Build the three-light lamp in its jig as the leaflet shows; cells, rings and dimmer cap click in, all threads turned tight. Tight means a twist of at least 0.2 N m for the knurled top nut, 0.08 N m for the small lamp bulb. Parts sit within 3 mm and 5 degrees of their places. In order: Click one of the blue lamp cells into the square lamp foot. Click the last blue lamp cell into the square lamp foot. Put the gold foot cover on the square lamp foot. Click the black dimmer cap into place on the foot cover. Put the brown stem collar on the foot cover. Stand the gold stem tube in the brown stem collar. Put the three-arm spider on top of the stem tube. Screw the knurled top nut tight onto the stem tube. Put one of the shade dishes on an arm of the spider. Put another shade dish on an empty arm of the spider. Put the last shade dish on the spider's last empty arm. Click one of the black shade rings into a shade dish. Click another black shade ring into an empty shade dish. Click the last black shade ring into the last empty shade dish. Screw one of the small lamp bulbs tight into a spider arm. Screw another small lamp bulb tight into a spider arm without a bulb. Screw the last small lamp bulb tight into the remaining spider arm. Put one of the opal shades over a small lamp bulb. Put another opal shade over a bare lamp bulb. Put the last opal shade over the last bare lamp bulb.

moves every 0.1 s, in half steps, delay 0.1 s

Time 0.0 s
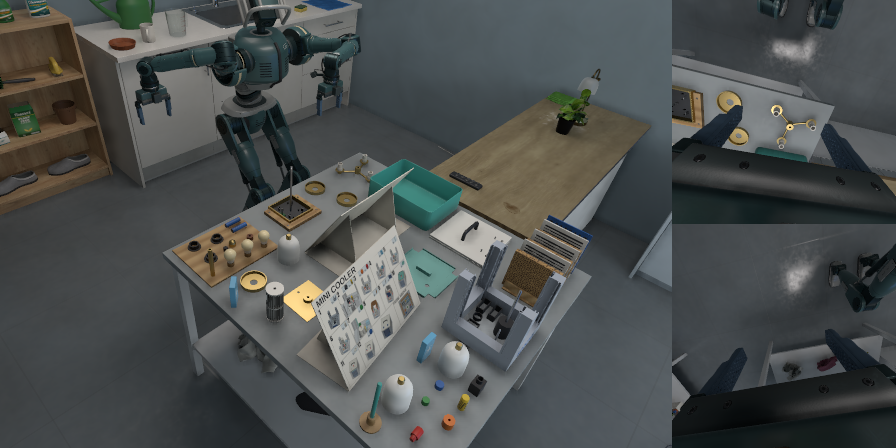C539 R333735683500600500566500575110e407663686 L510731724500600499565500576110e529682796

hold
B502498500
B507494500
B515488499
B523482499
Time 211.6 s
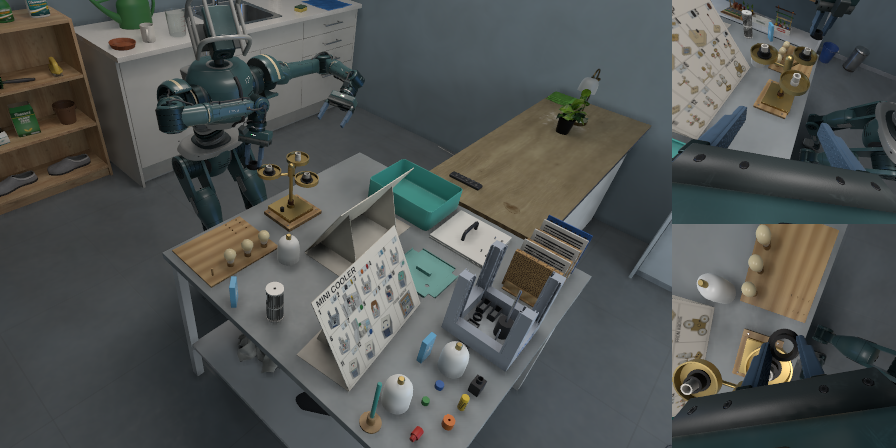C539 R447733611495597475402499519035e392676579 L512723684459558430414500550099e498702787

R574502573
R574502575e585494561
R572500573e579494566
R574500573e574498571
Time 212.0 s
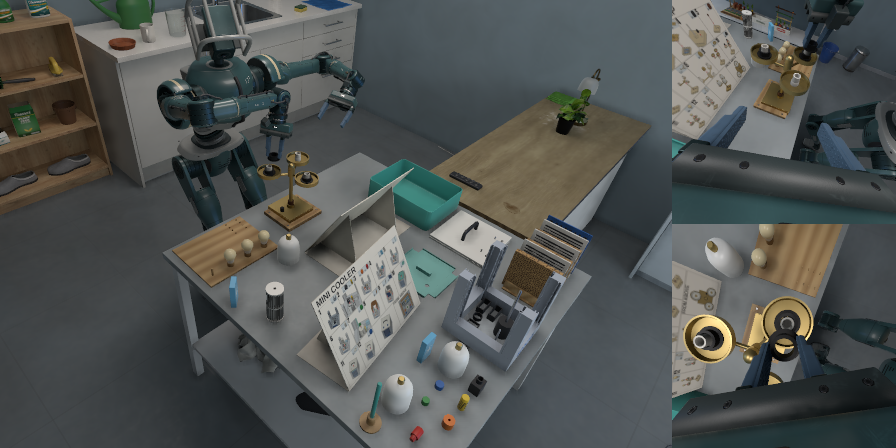C539 R464733628494597475402499519035e412675591 L512723684459558430414500550099e499702787

R572502571
R559502559
R541500541
R525500523
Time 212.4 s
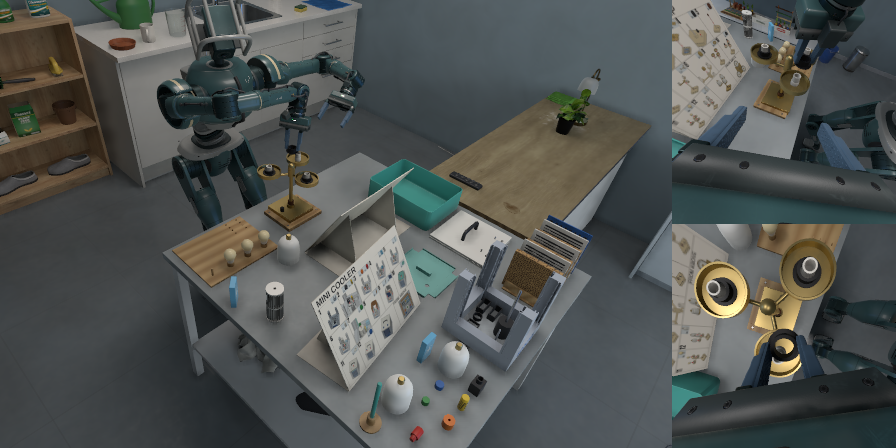C539 R479733643494597475402499519035e427676606 L512724684459558430414500550099e498702787

R513500512
R505500505
hold
hold
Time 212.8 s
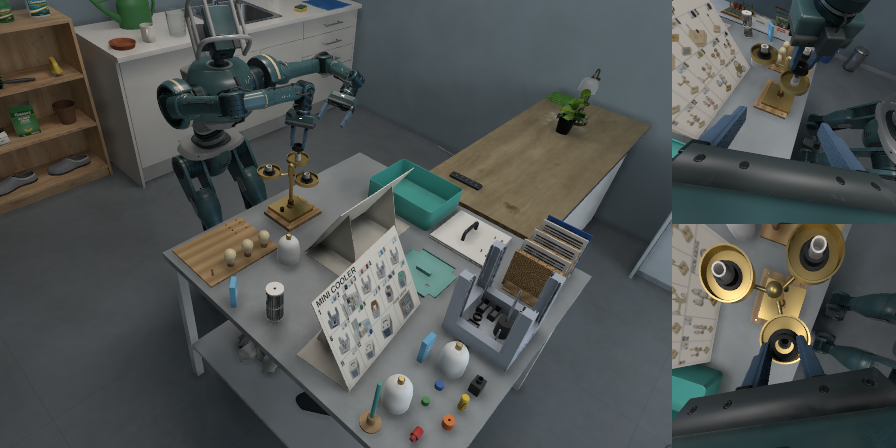C539 R482733647495597475402500519035e430676610 L512723684459558429414500550099e498702787

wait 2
R502510500
R502520500
R502520502
R500514502
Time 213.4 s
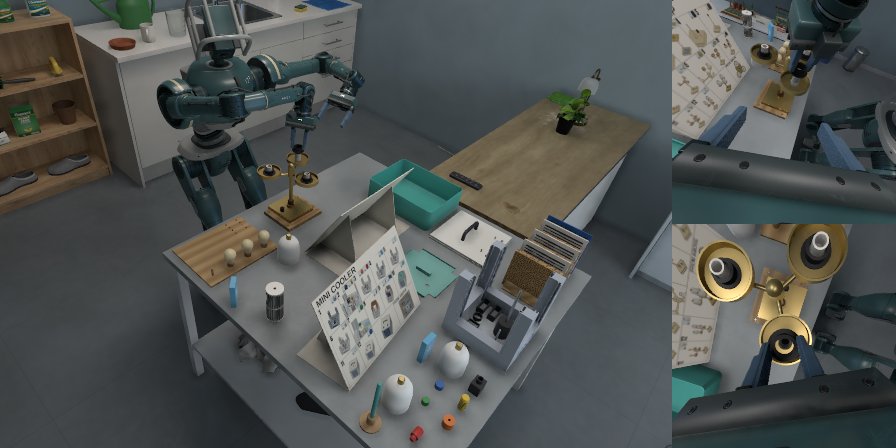C539 R483735647495597475402500519035e430678610 L512723684459558429414500550099e498702787

R500512500
R500512498
R500512500
R500510500
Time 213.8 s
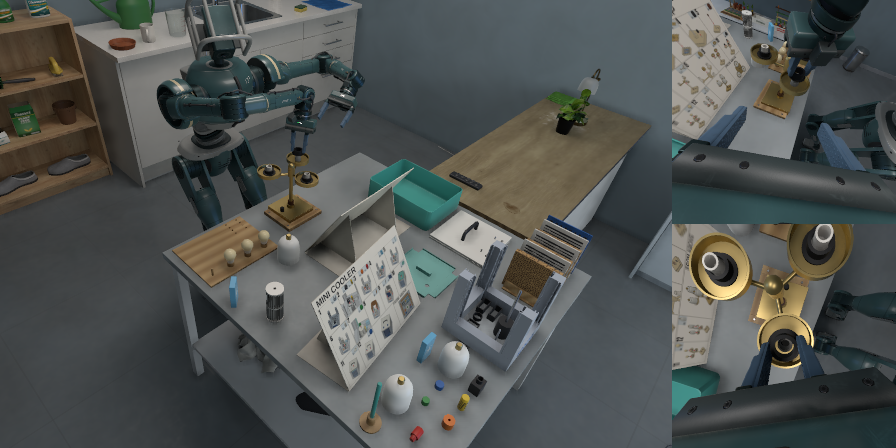C539 R483738647495597475402500519035e431679610 L512723684459558429414500550099e498702787

R500506500
hold
hold
R500508500
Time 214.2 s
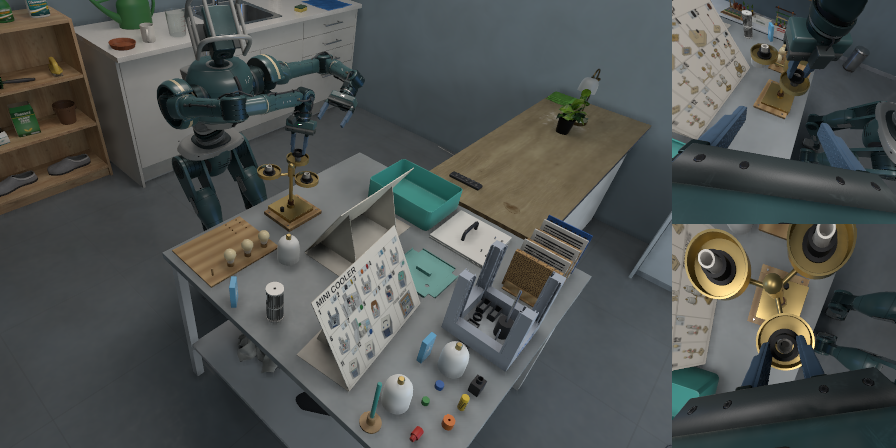C539 R483740647495597475402500519035e431680610 L512723684459558429414500550099e498702787

R500516500
R500518500
R500518500e502502502
R500518500
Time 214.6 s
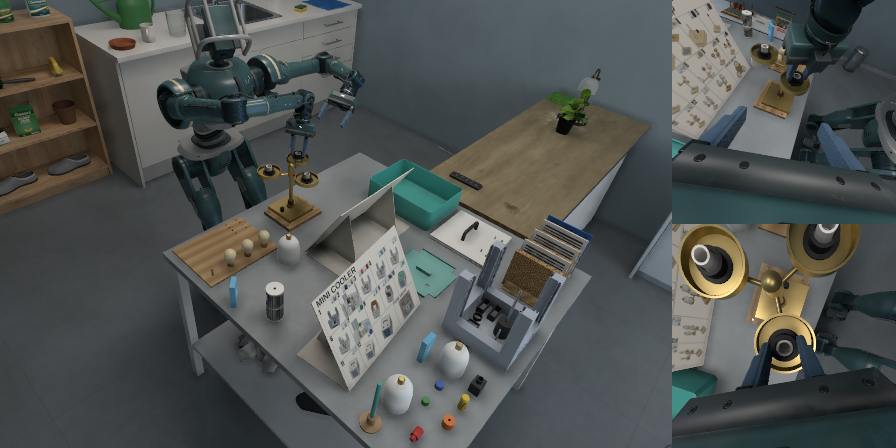C539 R483742647495597475402500519035e431682610 L512723684459558429414500550099e498702787

R500516500
R500516500
R500518500
R500526500
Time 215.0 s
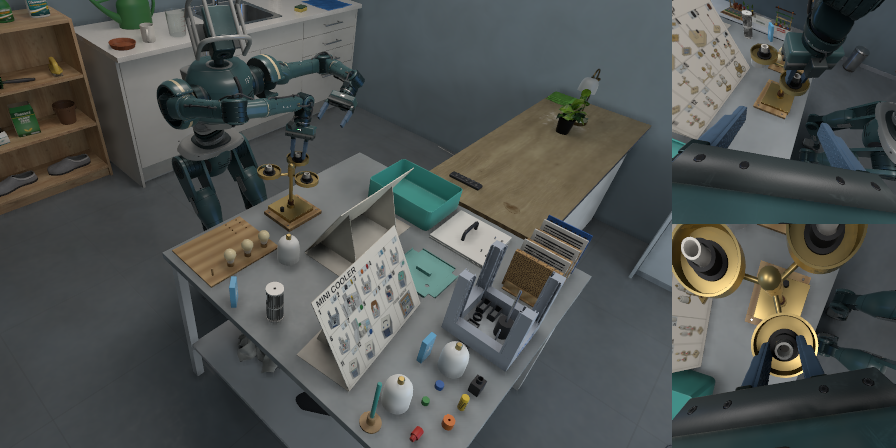C539 R483745647495597475402500519035e431682610 L511723684459558429414500550099e498702787

R500532500
R500530500
R500524500
R500514500
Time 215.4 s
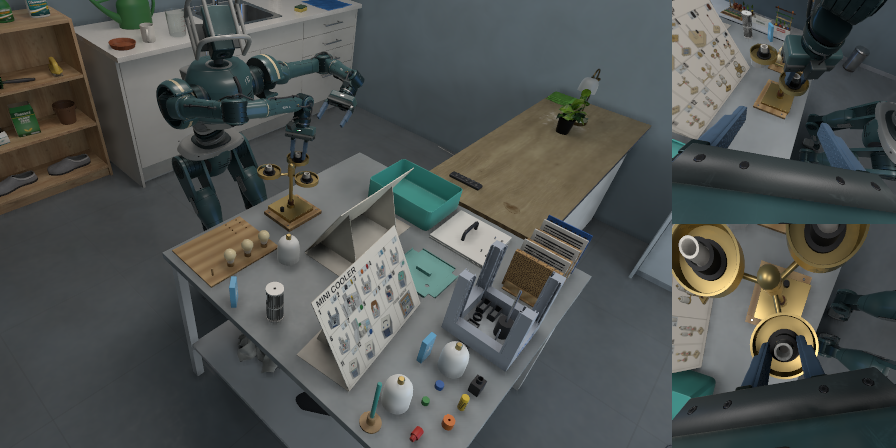C539 R483746647496597474402501519035e432683610 L511723684459558429414500551099e498702787

R500502500
R500496500
R500492500
hold
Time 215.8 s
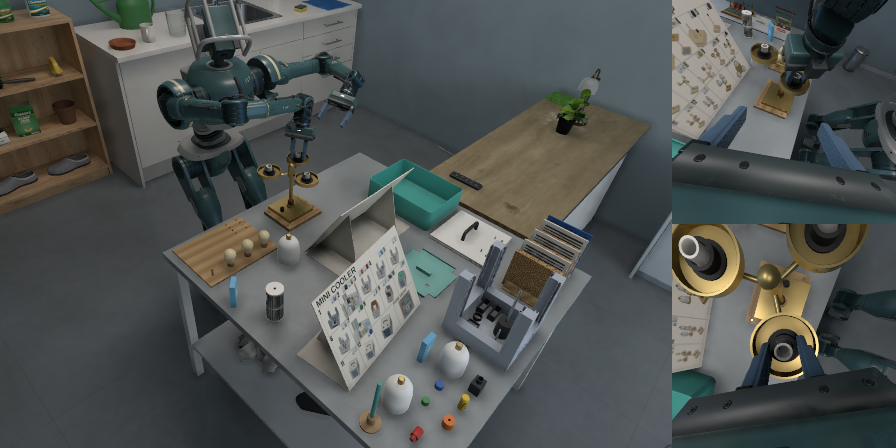C539 R483746647496597475402501519035e431683610 L512724684459558429414500550099e498703787

hold
hold
R500496500500500500510
R500498500
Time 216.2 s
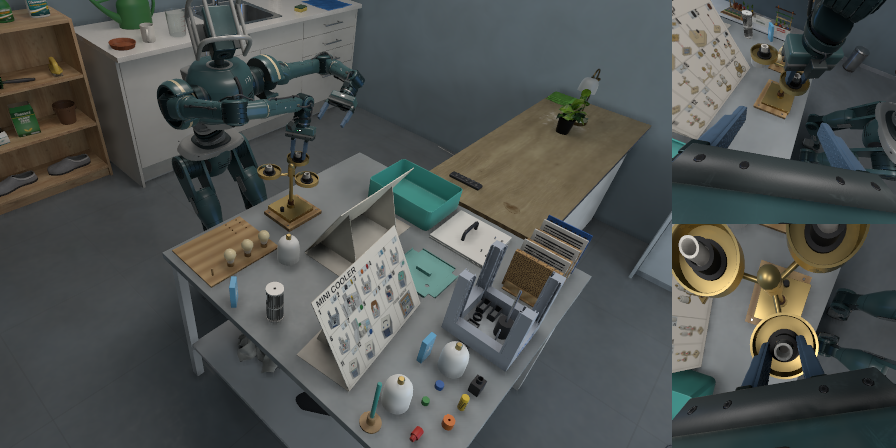C539 R483746646496597475402501519035e431683610 L512723684459558429414500550099e499703787

R500496500
R500492500
R500474498
R495460489500498500500
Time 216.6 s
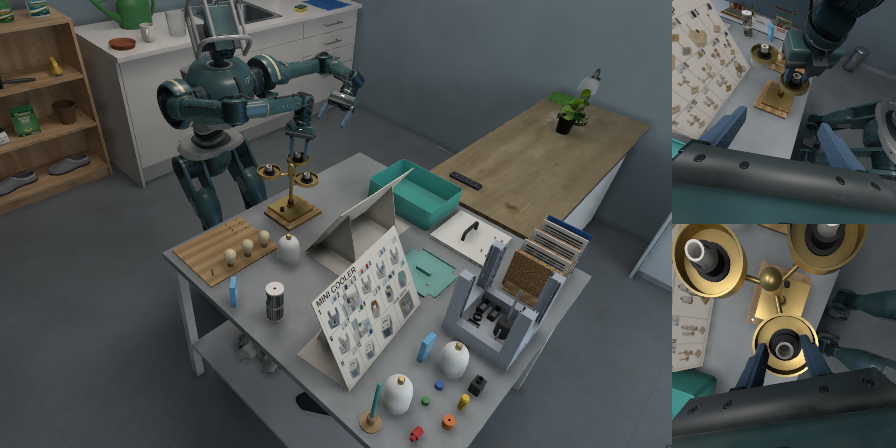C539 R483744646496597475402501519045e431682610 L512723684459558429414500550099e499702787

R487460456502492500500e470474466
R479468423506484501500
R473476408508478501500
R471482404508476499500
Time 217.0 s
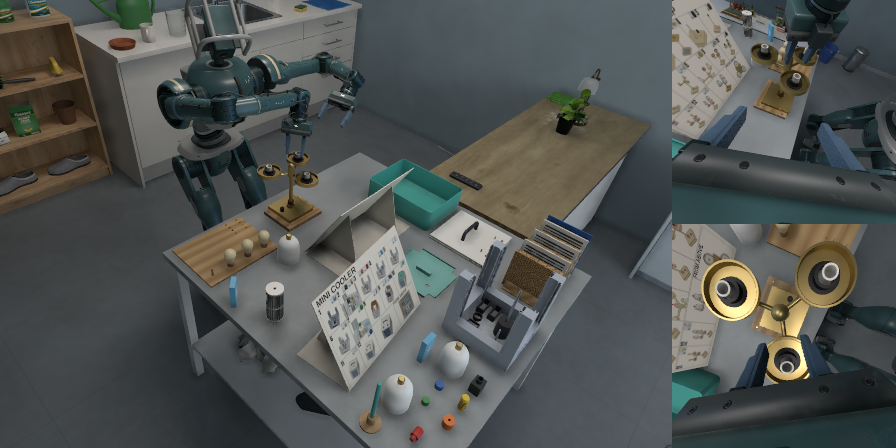C539 R480736637497597477401500513045e425678602 L512723684459558429414500550099e498702787

R471484404508474499500
R471490406508472501500e428504441
R473508408508472503500e433512450
R474526412508470503500e437526454
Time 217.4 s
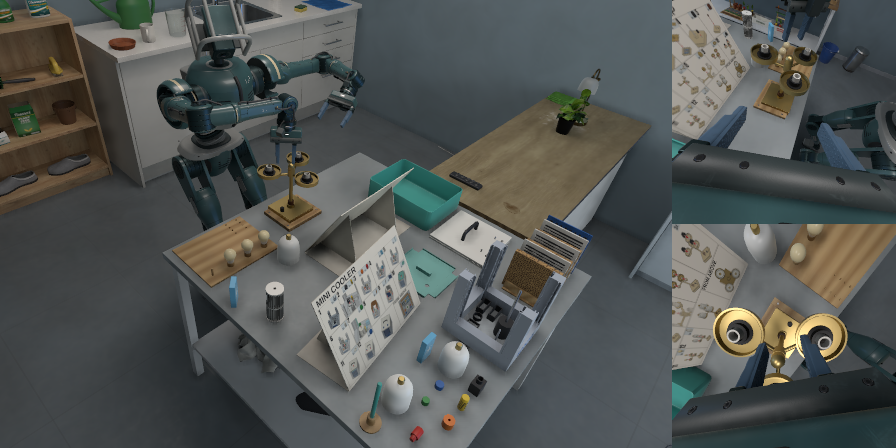C539 R473733614502599484401501490045e409679587 L512723684459558429414500550099e498702787

R475548421510468503500e442540459
R476564429510470503500e450544466
R480572433508470503500e457546473
R479576437508470503500e464540480
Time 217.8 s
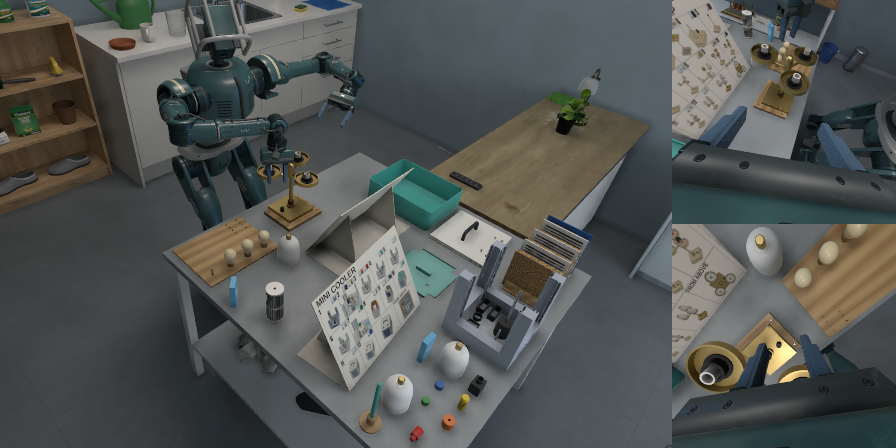C539 R467744596503600491406500467045e396687578 L512723684459558429414500550099e498702787

R479576437508472503500
R480574435508472503500
R480576435508474503500
R479574437506478503500
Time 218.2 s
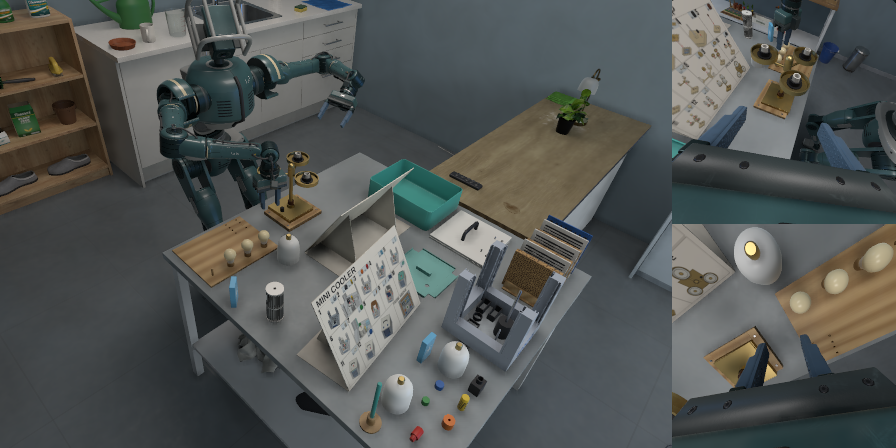C539 R463761581502600497415500447045e389696574 L512723684459558429414500550099e498702787

R482558450504484502500
R488542464502488502500
R492526479
R497514488500496500500
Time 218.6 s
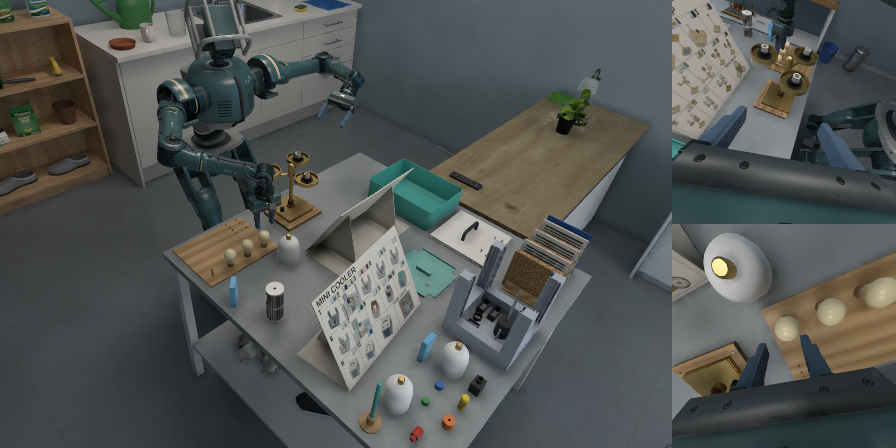C539 R459773571500600500422500438045e386703573 L512723684459558429414500550099e498702787

R499504494
hold
R500500500
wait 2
R500512500500500500511
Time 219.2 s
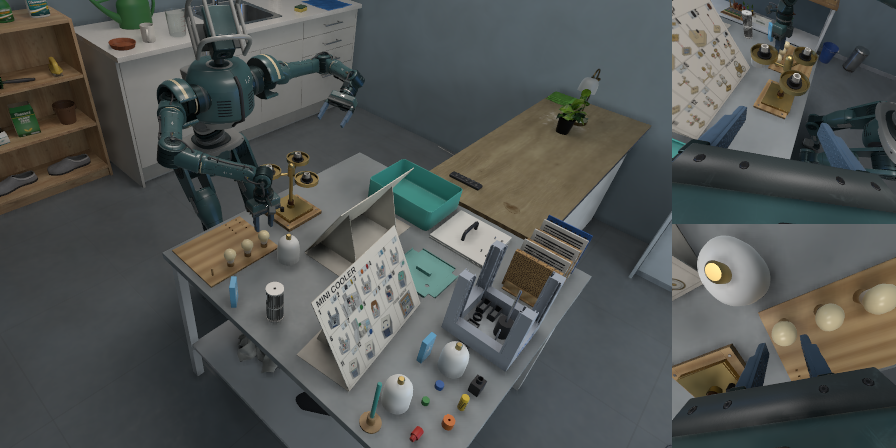C539 R459774570500600500423500437045e386704573 L512723684459558429414500550099e498702787

R498526502
R498540502
R500546500e510514503
R500540500
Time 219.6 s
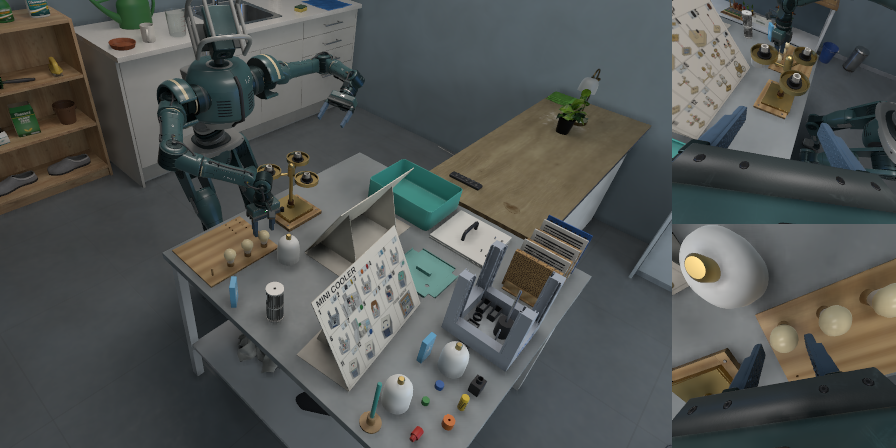C539 R458781570500600500423500437056e386707573 L512723684459558429414500550099e498702787

R502526500
R500516500
R500510500
hold
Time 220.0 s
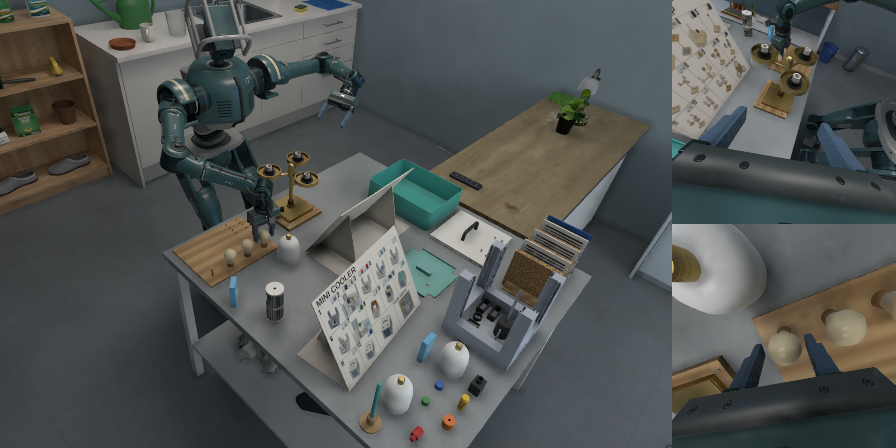C539 R459787570500600500423500437056e388709574 L512723684459558429414500550099e498702787

hold
hold
R500500500500500500460
R500500500500500500460
R500500500500500500460
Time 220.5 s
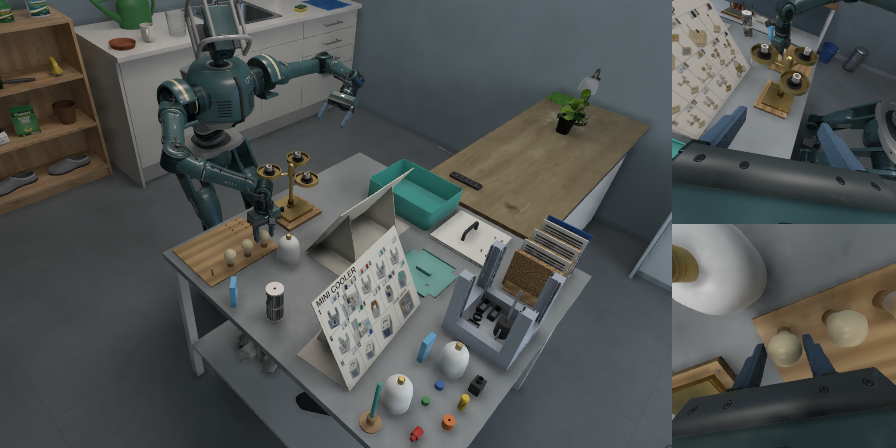C539 R459787570500600500423500437046e388709574 L512723684459558429414500550099e498702787

R500500500500500500460
R500500500500500500490
R500500500500500500490
R500494500500500500490
R500482500
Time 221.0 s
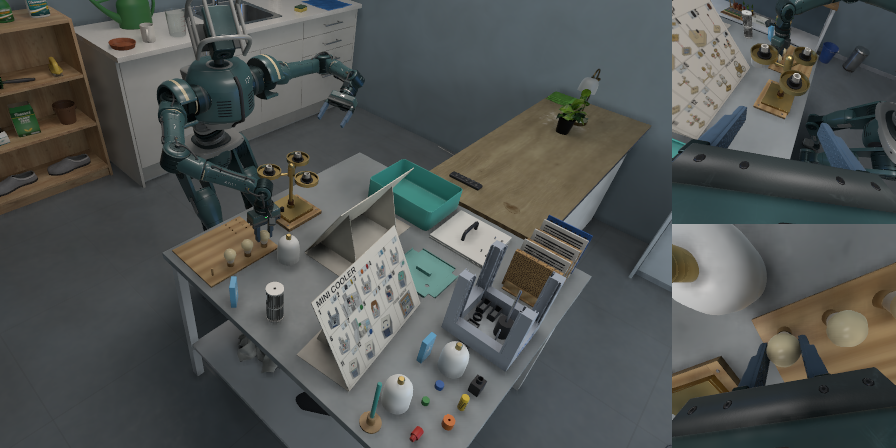C539 R459787570500600500423500437040e388709574 L512723684459558429414500550099e498702787

R502464500
R503446504500498500500
R510432513500490500500
R521422525502484500500
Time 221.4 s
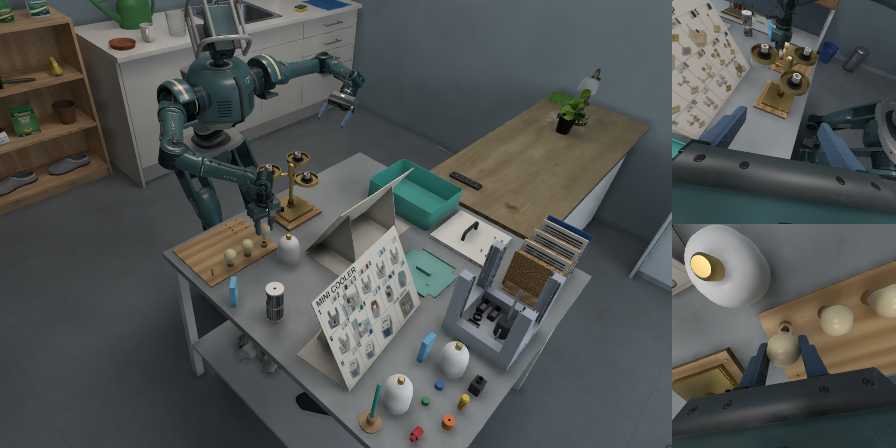C539 R459777571500600500424500436040e387706573 L512723684459558429414500550099e498702787

R528418532502478500500e521460507
R528416534500476500500e525456509
R528414534500474500500e525460511 Le500502500
R528416534500472502500e527464513
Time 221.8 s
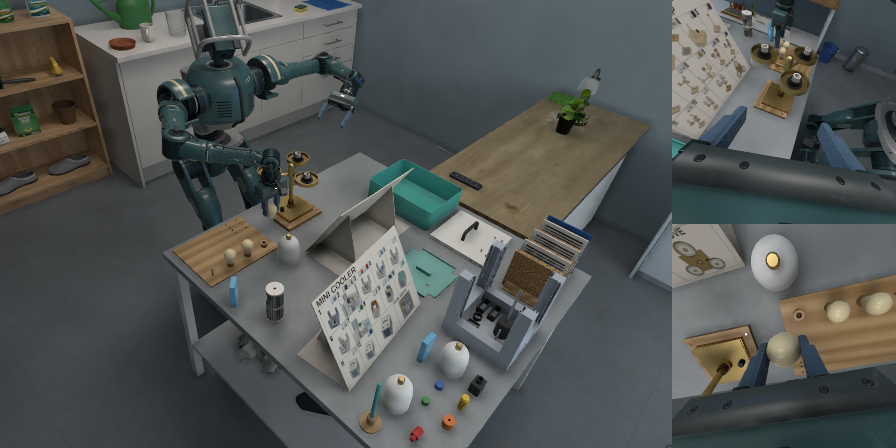C539 R465759578500600500436500424040e390697574 L511724684459558430414500550099e499703787

R530416534500470500500e532460516
R528420534500470500500
R532416534500470500500
R535422540502470500500
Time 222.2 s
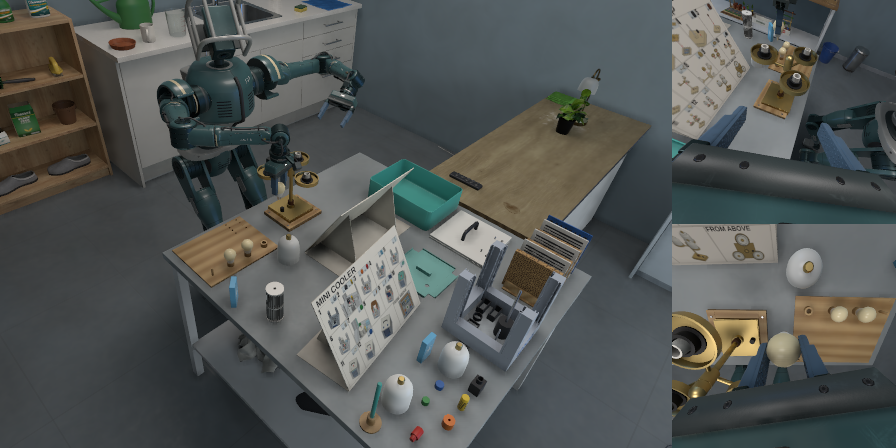C539 R472740586500600500455500411040e397689578 L512723684459558429414500550099e499703787

R542436549502470500500
R549454560500472500500e558472539
R556472567500474500500e563478546
R560488572500476500500
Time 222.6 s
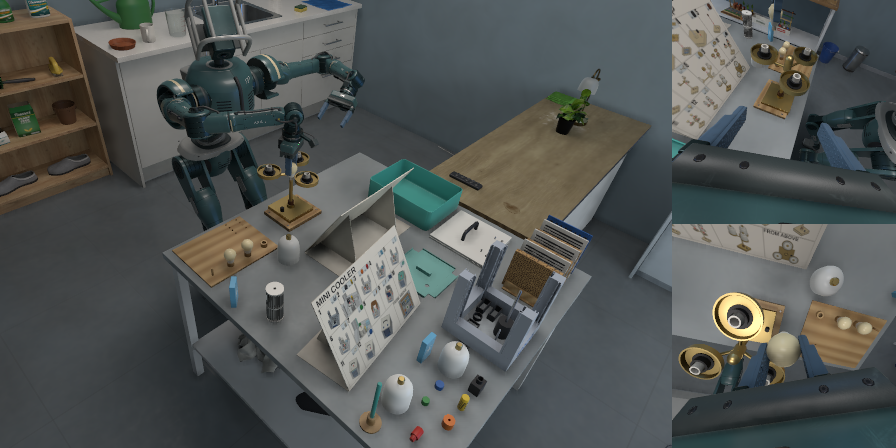C539 R480728596499600500473500404040e407683585 L512723684459558429414500550099e498702787

R555498565500480498500
R542502549500486498500
R526500531500492498500
R516500518500496500500
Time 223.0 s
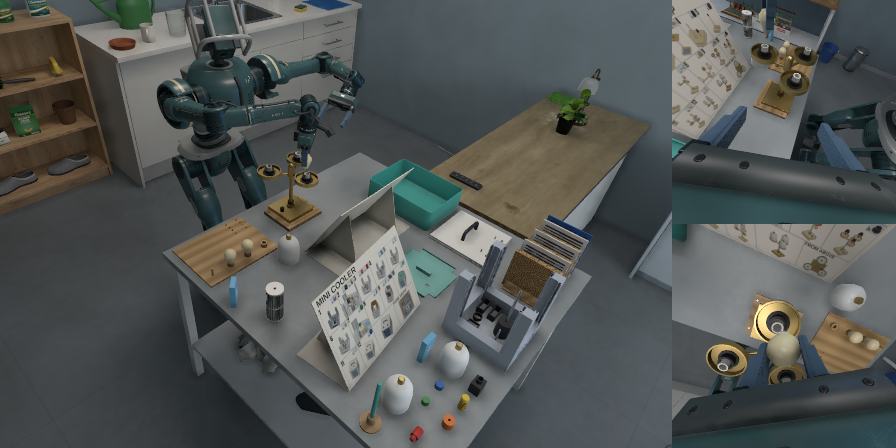C539 R492726609500600500488500401040e420682595 L512724684459558429414500550099e498702787

R507500509500498500500
R502500504
hold
hold
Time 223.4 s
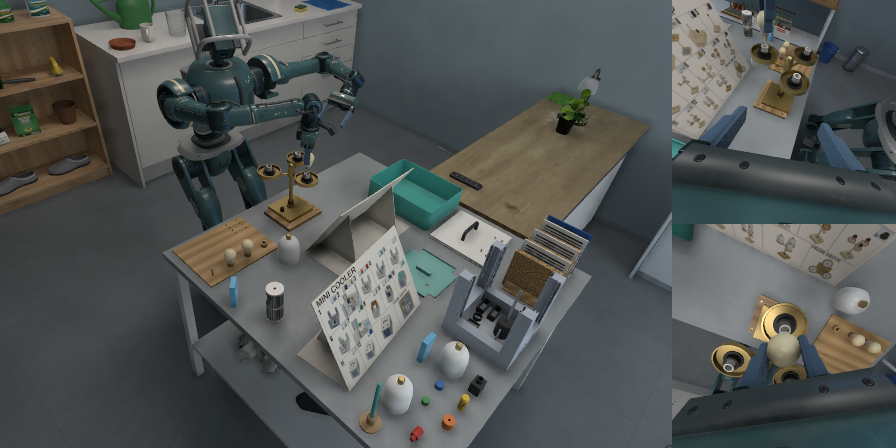C539 R494726612500600500491500400040e422683597 L512723684459558429414500550099e498702787

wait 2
R498510498
R498520496
R498520498
R498514500
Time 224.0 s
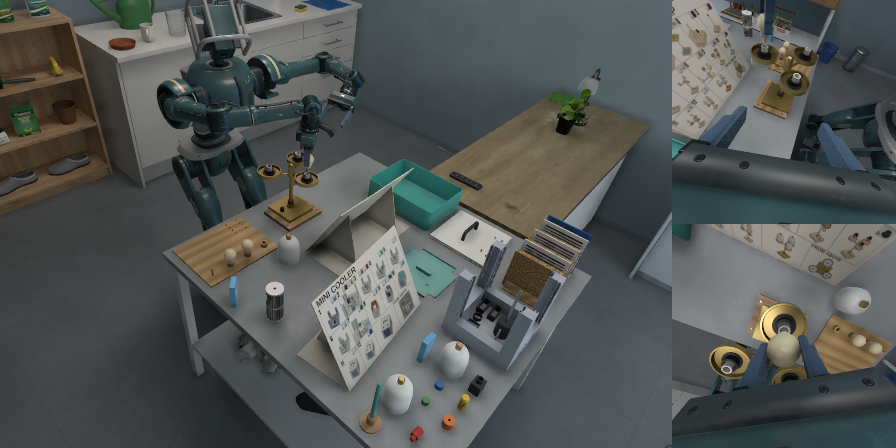C539 R494728612500600500490500400040e422684596 L512723684459558429414500550099e498702787

R500512500
R500514500
R500514500500498500500
R500514500e496502498
